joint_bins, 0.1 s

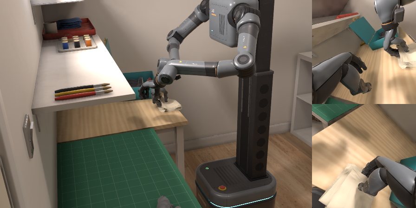R joints 38 37 -75 103 32 -77 82, 452 -49 820, -39 1 -92, 92 -8 -39, 18, tips 16 30 123, 25 64 124, 6 64 124, -14 64 121. L joints 22 50 -38 103 76 -41 -30, 566 121 919, 12 -23 -97, -48 84 -26, 40, tips 17 -18 123, 26 -75 125, 6 -75 125, -15 -76 121. Torso joints 757. Base. Camera 957 1779 1581, -23 -90 -38, -96 27 -6

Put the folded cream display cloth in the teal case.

129 129 130 129 130 126 127 69 128 126 128 128 130 128 128 130 128 128 130 128 128 128 128 128 128 128 128 107 128 128 128 128 128 128 128 128 128 128 128 128 128 128 128 128
